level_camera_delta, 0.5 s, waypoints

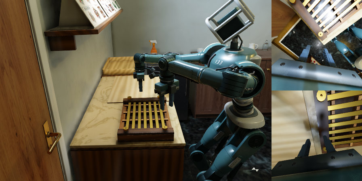R 7 587 1406, 0 100 0, 5 0 -100, 44. L 125 492 956, 0 100 0, 82 0 58, 44. Base. Camera 708, -2 39 92, 100 4 0

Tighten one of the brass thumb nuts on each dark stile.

R533500489501385500500 L499536511500387500500 B500500500
